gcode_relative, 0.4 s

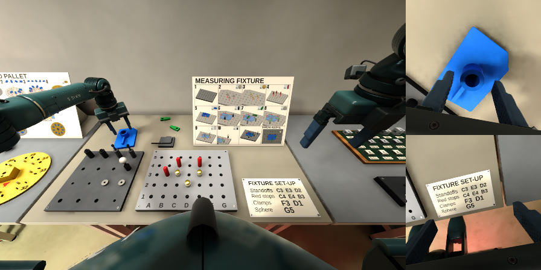R 332 -306 243, 0 0 -100, 0 -100 0, 110. L 589 380 56, 0 -1 -100, 56 -83 1, 56. Base. Head 0 44. Camera 111 0 479, 72 0 -69, 0 -100 0

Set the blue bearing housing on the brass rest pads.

T2 G91 G1 X-2.0 Y0.3 Z-23.3 A0.0 B0.0 C0.0 S15.6
